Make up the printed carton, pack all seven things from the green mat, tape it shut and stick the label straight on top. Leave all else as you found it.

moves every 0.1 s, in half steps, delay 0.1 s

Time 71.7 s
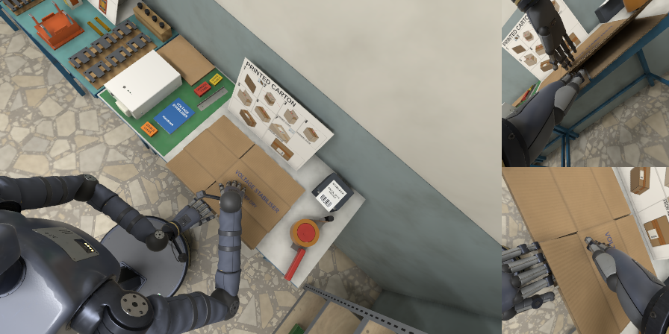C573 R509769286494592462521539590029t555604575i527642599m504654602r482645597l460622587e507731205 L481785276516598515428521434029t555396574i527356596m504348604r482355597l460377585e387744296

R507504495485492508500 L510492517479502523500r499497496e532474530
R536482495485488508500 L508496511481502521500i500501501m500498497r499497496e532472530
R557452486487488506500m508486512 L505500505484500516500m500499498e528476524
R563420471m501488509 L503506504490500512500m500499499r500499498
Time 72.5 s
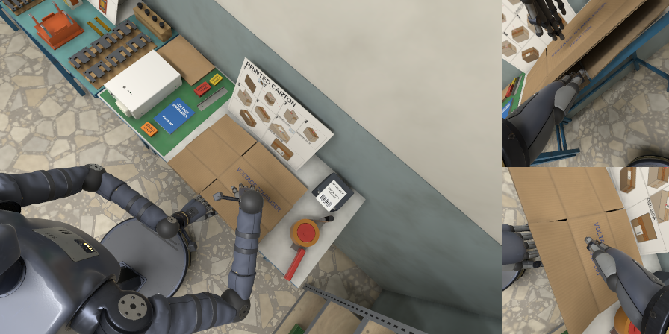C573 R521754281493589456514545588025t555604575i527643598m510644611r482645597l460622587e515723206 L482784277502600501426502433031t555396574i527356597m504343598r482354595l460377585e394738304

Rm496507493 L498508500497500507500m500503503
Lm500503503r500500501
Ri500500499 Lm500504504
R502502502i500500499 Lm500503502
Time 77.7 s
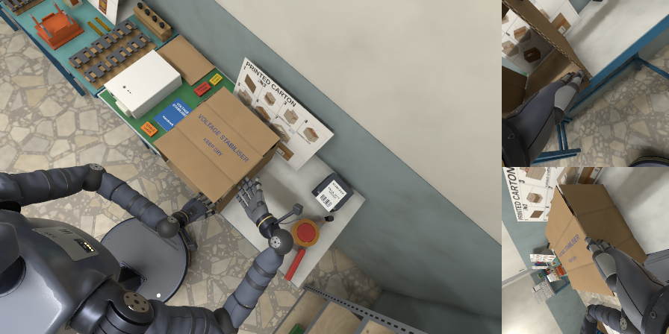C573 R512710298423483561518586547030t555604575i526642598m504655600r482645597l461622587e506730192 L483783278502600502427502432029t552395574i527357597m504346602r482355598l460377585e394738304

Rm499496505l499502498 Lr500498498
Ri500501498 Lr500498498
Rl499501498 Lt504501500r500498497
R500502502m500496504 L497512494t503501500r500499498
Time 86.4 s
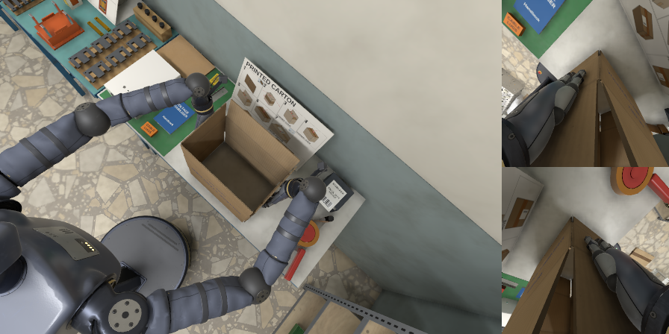C573 R538722303429544555522588459031t557604574i527645594m504654601r482645596l460623585e526701221 L503723336561545434544412481029t556396574i527357597m505347602r483355598l460377585e410687333

R495498505t500499501i500497505 L505496491
R503498495503500504500e505490491 L496496501r500505505e490498512
R512498488i500498503r500496505e509480480 L488496512e480494517
R521498479t499500500m499495506r500496504e513476476 L477498521l500500499e475500520
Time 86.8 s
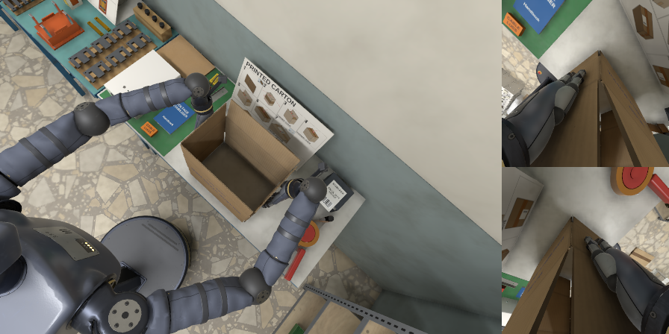C573 R539722303429543555522588459030t557603575i527643596m505653603r482644598l460623585e527700220 L502723336561544434543412481029t556396574i527358598m504348603r483357598l460378586e409687334

R527498474t499501500r500502499e509482477 L469498525499504496500i500499499m500501501r500502503
R525494474m500503497r500504497e507486481 L469496525503512493500i500498498m500497496r500498498l500499499
R518490481502500500500e504490483 L471494522509520491500m500496495r500496496
R508486487r500501499e504488485 L472492518514532488500r500495495
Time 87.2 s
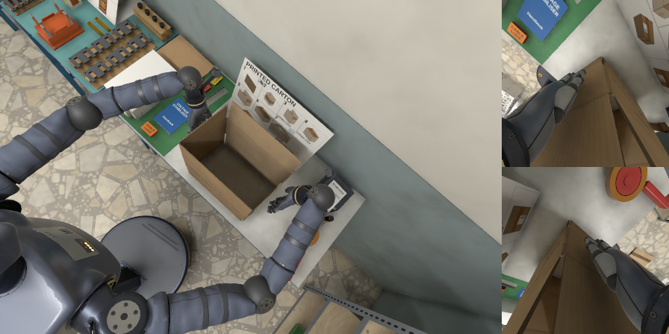C573 R544721297429542556521589460028t556604575i527643597m504650606r482645598l460623585e529696215 L496722341558542431538410478028t556396574i527357598m505349605r483359601l460377585e402687339

R501482490502500498500t501500500m500502497r500502498e506486485 L473490512518540485500
R499480492504500497500e506486485 L473488510520542483500
R499480492t499500500e504486485 L473488510520544481500
R497478494502500498500t497501500m500501499 L473488510522544481500
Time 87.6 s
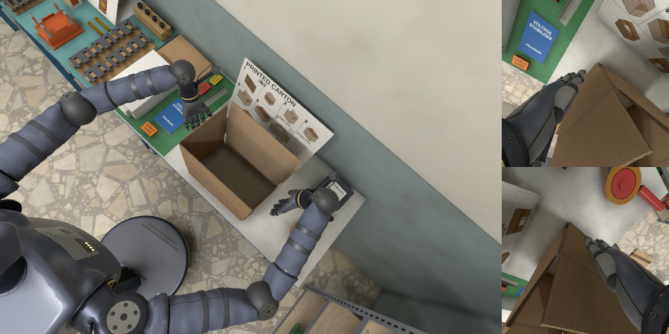C573 R545718295429542557522590461030t557603575i527643597m504652603r482646596l460623585e530693212 L490720343544546423521411459029t556396574i527357597m505347602r483355597l460377585e399686341

R497480494502500498500r500499501 L475490510522544481500
R499480492502500498500t499501500r500499501 L473490510520544483500
R499480492502500498500r500499501 L473488508520546483500
R499478494504500497500 L475486508522544483500
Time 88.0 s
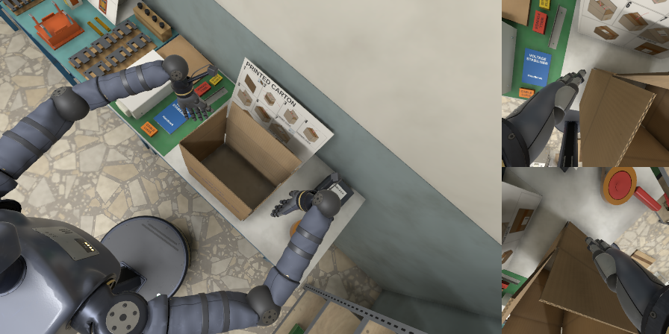C573 R544713294430542557524590463029t555604575i527643597m504654602r482646597l460623585e531691209 L483718346521555419488419442029t556396574i527357597m505347602r483355597l460377585e393686345

R499478494t501500500 L475486508522544481500
R499480492502500498500 L473488508520544481500
R497480492502500498500 L473488506520544483500
R497480492502500498500 L473488506522544483500
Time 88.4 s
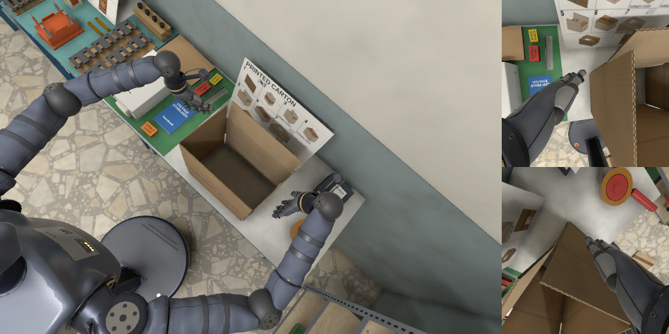C573 R544709292431542558525590464030t556604575i527643597m504653602r482645597l460623585e531690208 L477716347505565424461431439029t556396574i527357597m505347602r483355597l460377585e389686347

R499480494504500497500t498501500 L473488506522544481500
R499480494 L473488506520546481500
R499480492502500500500e502486488 L473488506520544483500
R499480492502500498500t501500500e504480485 L471488506520544483500
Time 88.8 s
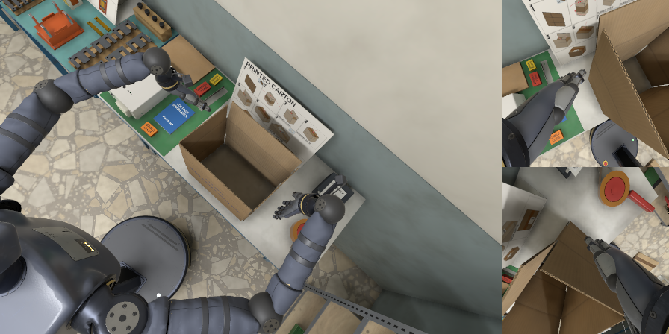C573 R544705291431542559526590466029t555604575i527643597m504653602r482645597l460623585e531689206 L471714349491577437432448448029t556396574i527357597m505347602r483355597l460377585e383686349

R499478492504500497500e502486486 L470488504520544483500
R499478492e501492492 L470488504520544483500
R497480494502500498500t499500500e501490492 L470488504520544481500
R497480494502500498500t498501500 L470488504520544481500
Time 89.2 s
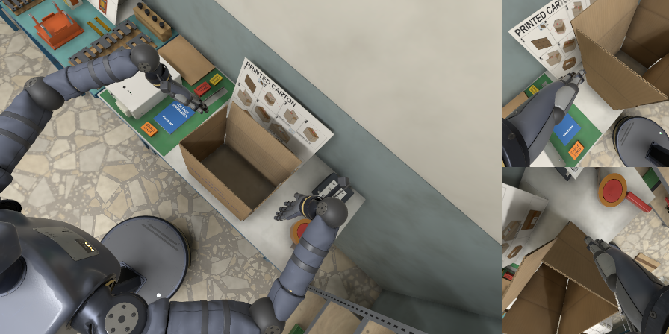C573 R544700289432542560528591468030t557603574i527643597m504653602r482645597l460623585e532685203 L463711351483588457410468471029t556396574i527357597m505347602r483355597l460377585e374686351

R499480494502500498500t499500500 L469488506522544483500
R499480492502500498500 L468490504522544483500
R499480492504500497500 L470490504520544481500
R499480492 L468488504520544483500
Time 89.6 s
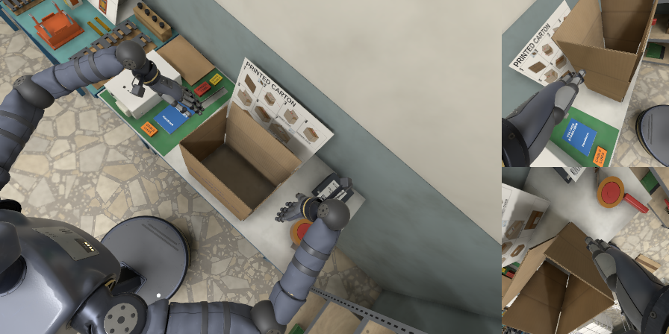C573 R544695288433543561529590469030t556604574i527643597m504653602r482645597l460623585e532683202 L457709353485596478401484499029t556396574i527357597m505347602r483355597l460377585e367688352

R499480494502500498500 L468488504520544483500
R497480494502500498500t500501500 L468492504520542483500
R497484494 L472494504516536486500
R499488496502498500500 L480494503511526490500
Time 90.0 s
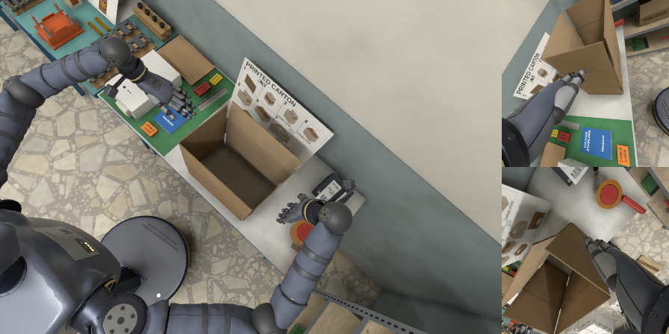C573 R543691286434543561531590470030t556604574i527643597m504653602r482645597l460623585e532682201 L450707355493600497405495529029t556396574i527357597m505347602r483355597l460377585e360689352

R502492498 L490496501507516495500
hold
L500500500
hold
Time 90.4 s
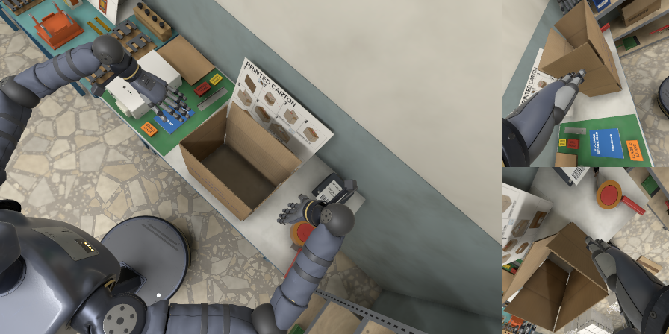C573 R543690286433542561531591471029t556604574i527643597m504653602r482645597l460623585e532682201 L448706355497600502408497539029t556396574i527357597m505347602r483355597l460377585e359689352

hold
Rt502499500
Rt520484507i498497503m500498502r500499501
Rt530453522i496493506m500491505r501498501l501500500
Rt514420536i495489508m500485505r503492505l504501500
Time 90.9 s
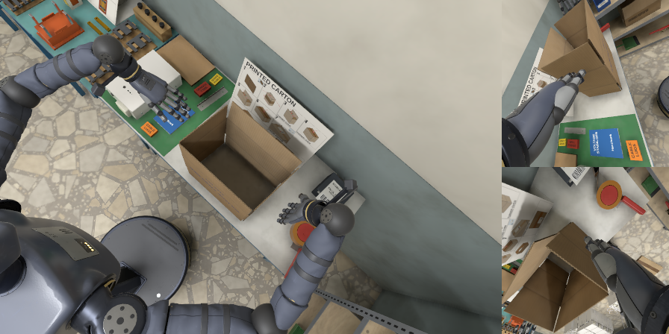C573 R543690286433542561531591471032t561601575i526642598m504653602r482645598l460623585e532682201 L448707355497600501408496539029t556396574i527357597m505347602r483355597l460377585e359689352

Rt474401534i496490506m500482503r504491504l507501500
Rt434405511i498494504m500490500r504490504l508502499
Rt442439496m500495500
Rt465471489m500497500r501497501
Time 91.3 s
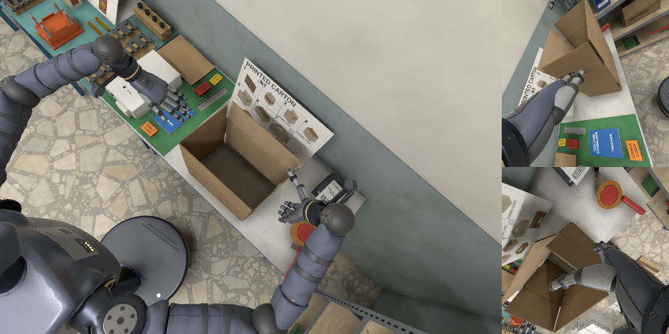C573 R543690286433542561531591471096t537481616i521630607m504633608r487633604l468624585e532682201 L448707355497600501408496539029t556396574i527357597m505347602r483355597l460377585e359689352

Rt488490493
R500500500499498496500t497496496
R500496502500488486500t498498498e502484502
R499492504500474472500t499499499
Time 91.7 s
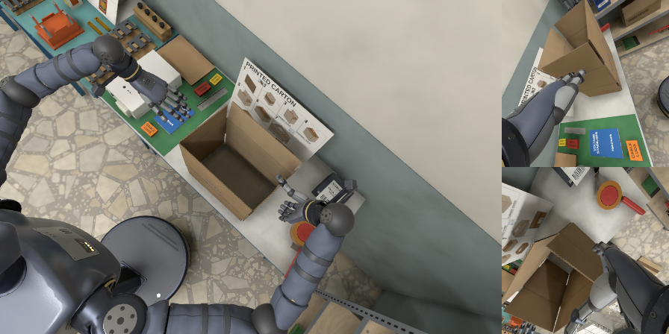C573 R543690286433544560534590472096t516464607i521630607m504630608r487631604l470623586e532681201 L448707355497600501408496539029t556396574i527357597m505347602r483355597l460377585e359689352

R499488506500456456500e504470514
R499486508500444443500e504464512
R499484508501440437500
R497484507501440435500
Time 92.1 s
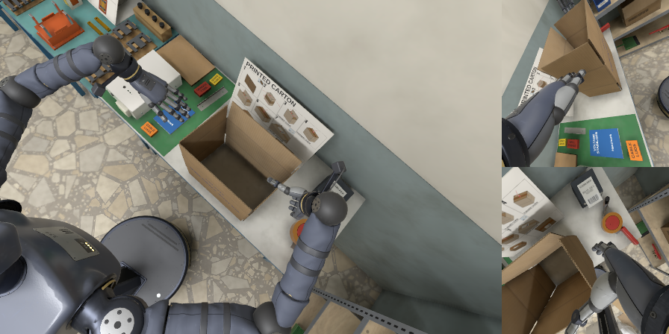C573 R544688287436568536570571491096t515463606i521630607m504630608r487631604l470623586e533674204 L448707355497600501408496539029t556396574i527357597m505347602r483355597l460377585e359689352

R495486505499440437500
R495486505499440437500
R493488505501438439500
R493490505504436443500
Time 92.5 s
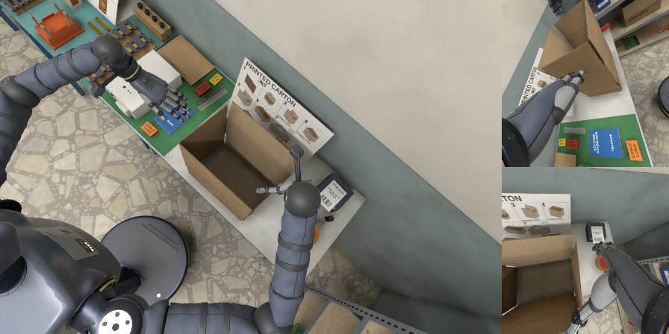C573 R544686287465593512591530530096t515463606i521630607m504630608r487631604l470623586e533673202 L448707355497600501408496539029t556396574i527357597m505347602r483355597l460377585e359689352

R494494503507434451500
R496496501508432458500
R498498498512430468500
R500500498513424476500
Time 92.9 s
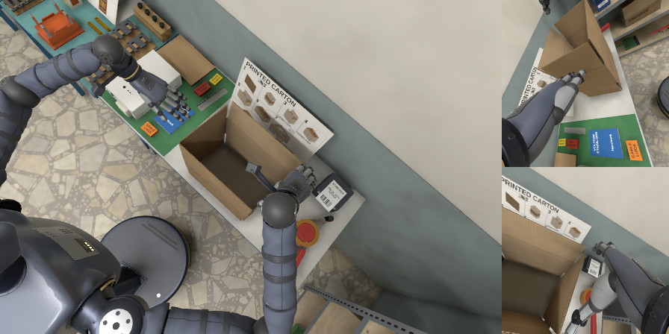C573 R544685288496600508568497573096t515463606i521630607m504630608r487631604l470623585e531674192 L448707355497600501408496539029t556396574i527357597m505347602r483355597l460377585e359689352

R502502498512420484500
R504502499513418492500
R506504501514416498500
R506504501512414500500
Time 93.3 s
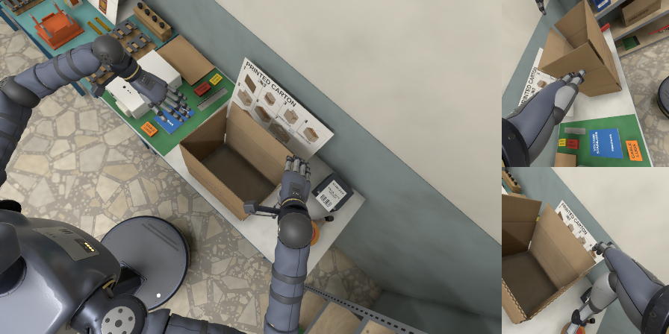C573 R544685288499599517513484598096t515463606i521630607m504630608r487631604l470624585e530676186 L448706355497600501408496539029t556396574i527357597m505347602r483355597l460377585e359689352

R505504503512412500500
R505504503512416500500
R505504503508434499500
R502502502506454497500
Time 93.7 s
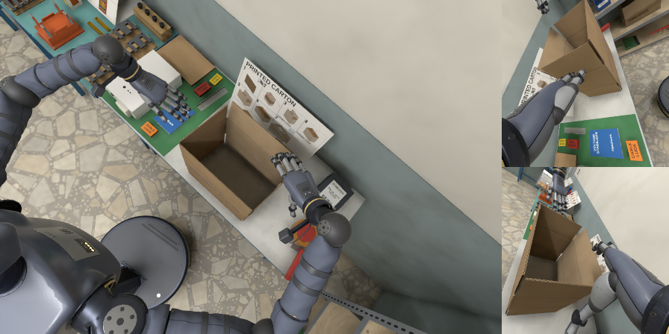C573 R545686288487597521454475585096t515463606i521630607m504630608r487631604l470624585e532680199 L448707355497600501408496539029t556396574i527357597m505347602r483355597l460377585e359689352

R498500500502476500500
R498500498500494500500
hold
hold
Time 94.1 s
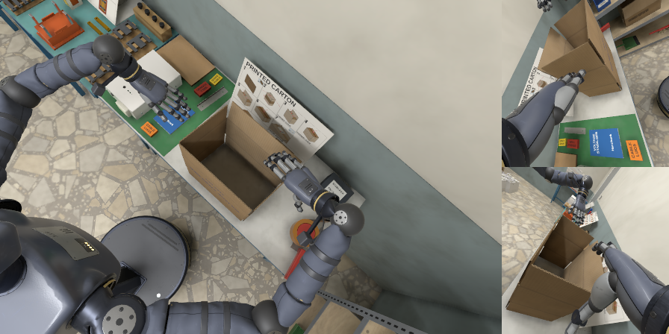C573 R545686288484597521441474576096t515463606i521630607m504630608r487631604l470624585e532680203 L448707355497600501408496539029t556396574i527357597m505347602r483355597l460377585e359689352

hold
hold
B500500506
B500500519
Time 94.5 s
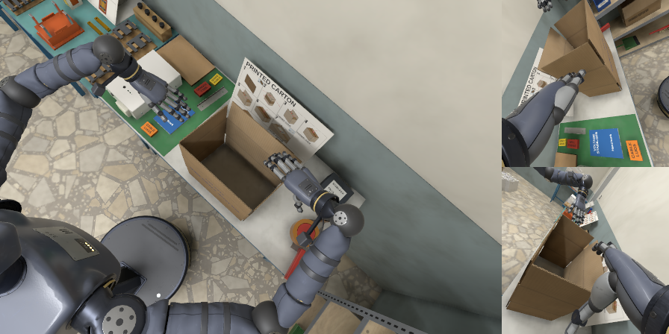C573 R545687288484597521441474577096t515463606i521630607m504630608r487631604l470624585e532680203 L448707355497600501408496539029t556396574i527357597m505347602r483355597l460377585e359689352

B500500531
R497498505 L494500503 B500500532
B500500518
R500500498 L500500500
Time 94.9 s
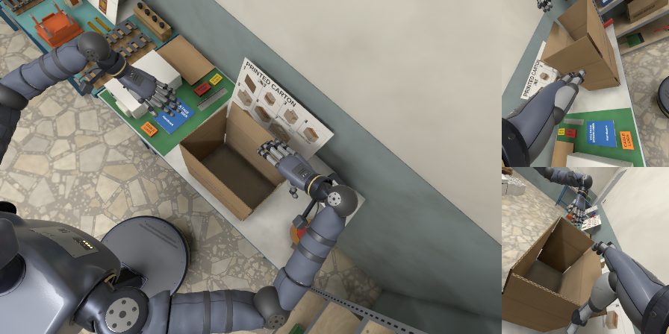C573 R539686301483597519435474571096t515463606i521630607m504630608r487631604l470624585e534680215 L437707360497600501405496531029t556396574i527357597m505347602r483355597l460377585e348689349

hold
hold
hold
hold
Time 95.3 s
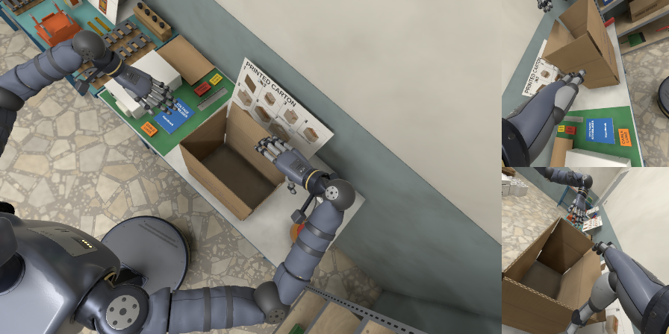C573 R540687300482597519435474571096t515463606i521630607m504630608r487631604l470624585e534680214 L438706359497600501405496531029t556396574i527357597m505347602r483355597l460377585e348689349

hold
hold
hold
R504512497 L520502487500502500500
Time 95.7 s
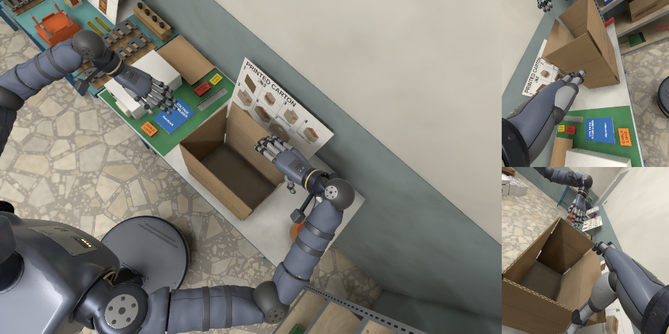C573 R539687301483597519435474572096t515463606i521630607m504630608r487631604l470624585e534680214 L437707360497600501405496531029t556396574i527357597m505347602r483355597l460377585e348689349

R502526502 L539504478500504500500
R503540504500498500500 L558506470500508500500
R505548503 L569506462500508500500
R506550501 L563502463500506500500
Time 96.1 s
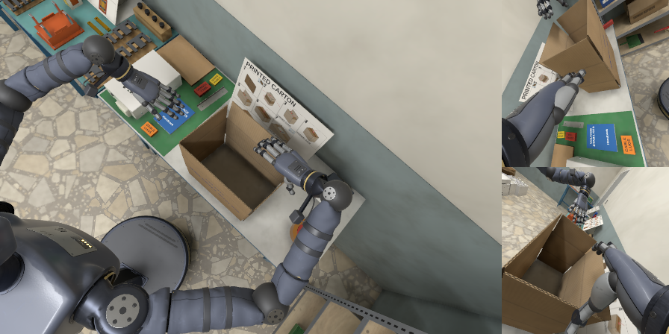C573 R540693301483597519434474571096t515463606i521630607m504630608r487631604l470624585e533683213 L447708354497600501406496535029t556396574i527357597m505347602r483355597l460377585e359690349

R504542499 L548496469500504500500
R497528505 L531492475
R490518512 L523490479502502500500
R485506524 L523492477502500502500
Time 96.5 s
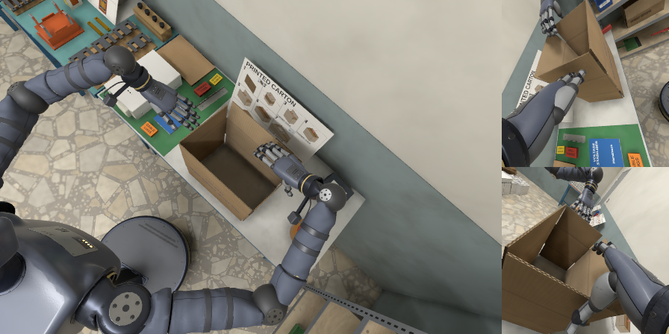C573 R540701302482597519435474571096t515463606i521630607m504630608r487631604l470624585e533686212 L457707348496600501407496537029t556396574i527357597m505347602r483355597l460377585e367689348

R482496533 L529492474503500506500
R481492535 L531494473503500506500
R476492534502500502500 L531498473503500506500
R472496532t499501500 L528504472503500508500m500498498
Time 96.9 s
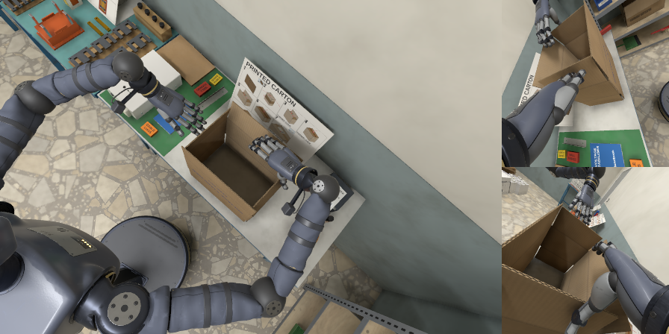C573 R537701308482597519435474571096t515463606i521630607m504630608r487631604l470624585e533687218 L463705342493600503407492537028t556396574i527357597m504349604r483355597l460377585e374686347

R468500531502500502500 L527508474503500508500m500497498
R468506529t500501500e498504512 L525514476503502510500m501497497
R470512529e498504512 L523518479503502510500
R471518526e498506514 L522522481503502510500m502501501
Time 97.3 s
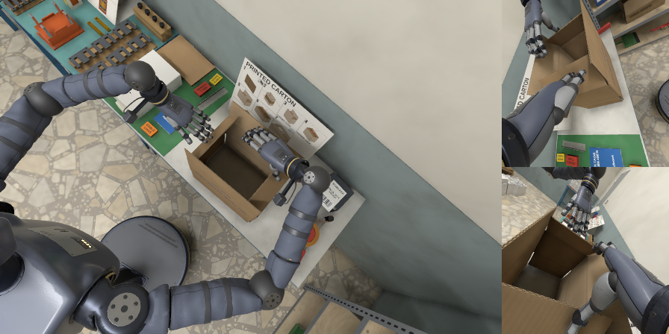C573 R530701315481596520435472571096t514463605i521630607m504630608r487631604l470624585e532688221 L468707337487599506408486537029t556396574i527357597m503348604r483355597l460377585e381685345

R473526524497500496500 L518526485503502510500m503497496
R477530521493500493500 L512530488503502510500m503496495
R477534521491500491500 L505532493503500510500
R478540519489500491500t501502502 L502530498503500510500m503497496
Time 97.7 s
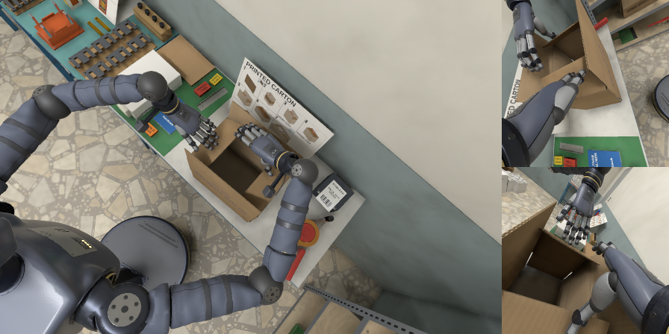C573 R526707319485597517434477572096t515463605i521630607m504630608r487631604l470624585e531689225 L472711334483598508409481536029t556396574i527357597m503347602r483355597l460377585e385686344

R482546515488500490500 L498528502501502508500m503499497
R487552510486498488500t501502503 L496524503501502508500m503502501
R491554505486500488500 L495518505m502503502
R494552503486500488500t500502503 L493512505m502503502
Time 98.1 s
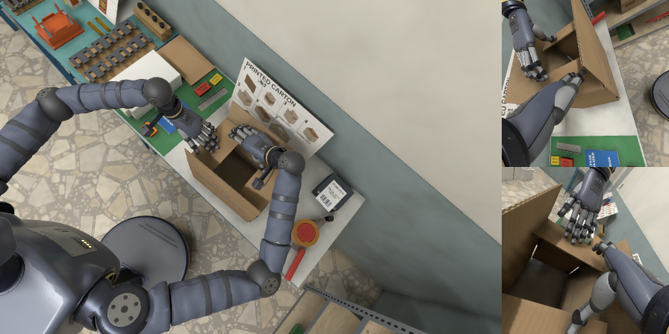C573 R523717321494600507432491573096t516463606i521630607m504630608r487631604l470624585e530691228 L472715334480598509409478536031t556396574i527357597m505344599r483355597l460377585e386687343

R496546501488500490500t500502502 L493510505m501504502
R498528500 Lm500501498
R498516500498500498500 L499502504m499499497
Lm498500500
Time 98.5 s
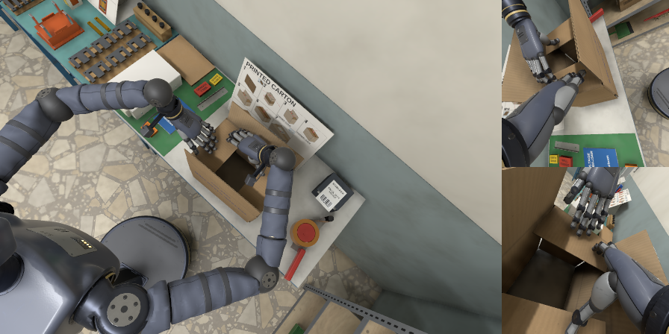C573 R522723321500600501432499573096t515464606i521630607m504631607r487631604l470624585e530691229 L471717335478597509410476536029t556396574i527357597m506348601r483355597l460377585e385687343

Lm498502504
R498508500 Lm499501503
Lm500499500
Rt501502501m500499502 Lm500499499
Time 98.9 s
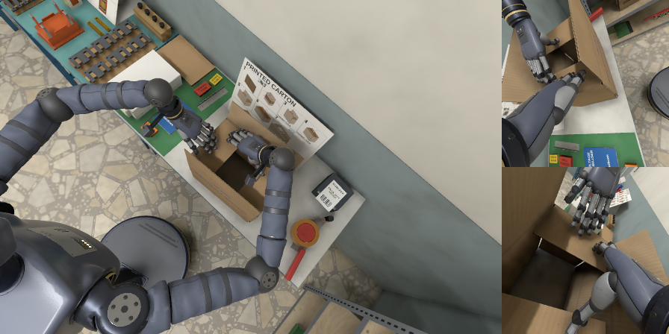C573 R522724321500600501432499573096t515464606i521630607m504631607r487631604l470624585e530691229 L471717335478597509410476536029t556396574i527357597m505348603r483355597l460377585e385687343

L501500504
Rm500498502
hold
hold
